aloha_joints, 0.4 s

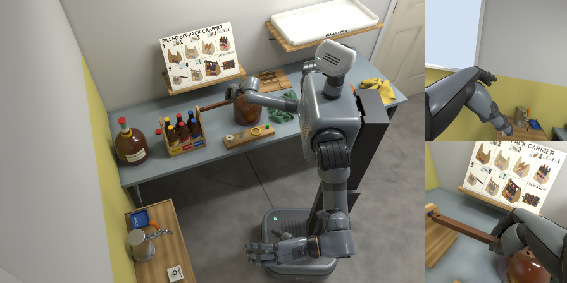R joints -19 11 5 124 -14 -71 73, 441 -427 238, 35 11 -93, 37 -93 3, 8, tips 17 33 124, 24 57 125, 6 58 125, -14 43 56. L joints -11 19 79 141 83 -87 32, 312 513 554, 70 -46 -55, -69 -64 -34, 96, tips 17 13 122, 29 -106 123, 6 -107 125, -18 -107 121. Torso joints 854. Base. Camera 385 951 1565, 8 -63 -77, -100 -5 -6
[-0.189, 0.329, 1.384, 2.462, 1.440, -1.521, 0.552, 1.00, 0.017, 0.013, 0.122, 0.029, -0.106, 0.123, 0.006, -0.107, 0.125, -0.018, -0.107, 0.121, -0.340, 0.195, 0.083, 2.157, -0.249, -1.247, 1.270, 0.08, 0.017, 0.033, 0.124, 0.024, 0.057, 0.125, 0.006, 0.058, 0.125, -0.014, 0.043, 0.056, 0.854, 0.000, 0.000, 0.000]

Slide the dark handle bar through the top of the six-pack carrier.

[-0.189, 0.328, 1.384, 2.461, 1.440, -1.520, 0.551, 1.00, 0.017, 0.013, 0.122, 0.029, -0.106, 0.124, 0.006, -0.107, 0.125, -0.018, -0.107, 0.121, -0.307, 0.205, 0.065, 2.126, -0.260, -1.255, 1.291, 0.00, 0.021, 0.059, 0.114, 0.023, 0.040, 0.118, 0.006, 0.048, 0.120, -0.013, 0.043, 0.056, 0.854, 0.000, 0.000, 0.000]
